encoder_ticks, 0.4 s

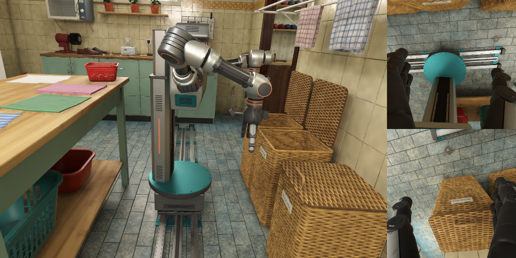R joints 9 120 -27 112 -67 66 98, 370 -515 760, 0 0 -100, 0 100 0, 126, tips 0 -75 145, 23 74 147, 0 74 147, -23 74 147. L joints 101 10 -84 97 -78 96 -1, 408 -34 829, 0 0 -100, 0 -100 0, 126, tips 0 76 145, 23 -74 147, 0 -74 147, -23 -74 147. Torso joints 425. Base. Camera 243 -1468 1151, -11 93 -35, 99 13 4
2152,3409,1744,3324,1288,2796,3159,126,0,-75,145,23,74,147,0,74,147,-23,74,147,3201,2160,1092,3154,1162,3143,2032,126,0,76,145,23,-74,147,0,-74,147,-23,-74,147,425,0,0,2048

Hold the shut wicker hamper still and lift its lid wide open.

2150,3410,1747,3325,1288,2797,3161,126,0,-75,145,23,74,147,0,74,147,-23,74,147,3201,2162,1092,3156,1162,3143,2032,126,0,76,145,23,-74,147,0,-74,147,-23,-74,147,425,13,-90,1905
